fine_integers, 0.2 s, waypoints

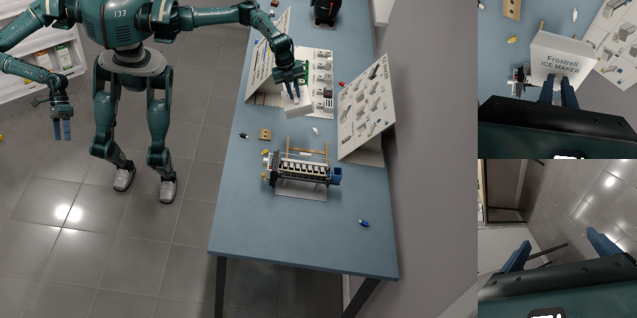R 473 -98 111, 68 20 -71, -44 -66 -61, 106. L 248 746 286, 16 40 -90, -19 91 37, 15. Base. Camera 1509 654 1371, -64 -5 -76, -14 99 6
47344,-9784,11094,-23563,9229,-8274,10627,24758,74554,28600,-2303,28761,5791,1503,0,0,0

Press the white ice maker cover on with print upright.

47390,-9770,11069,-23575,9234,-8266,10627,24808,74566,28600,-2301,28771,5793,52,-1166,-969,1
